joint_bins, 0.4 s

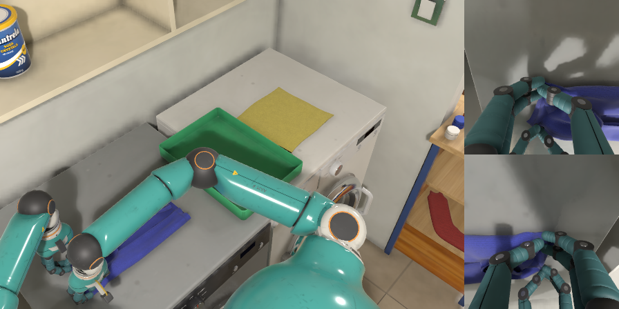R joints 139 14 -86 76 92 -79 1, 479 194 17, 27 6 -96, -3 100 5, 0, tips 0 -5 141, 12 8 143, -12 5 143. L joints 122 64 -82 86 -79 90 -39, 580 196 14, -2 1 -100, 3 -100 -1, 0, tips 0 2 140, 12 -3 143, -12 -5 143. Torso joints 337. Base. Camera -120 309 1003, 48 -49 -72, -72 -69 -1

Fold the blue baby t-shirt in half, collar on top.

128 129 128 129 128 128 128 0 128 130 128 128 126 128 128 125 127 128 128 128 128 128 128 128 0 128 125 127 128 131 127 128 131 127 128 128 128 128
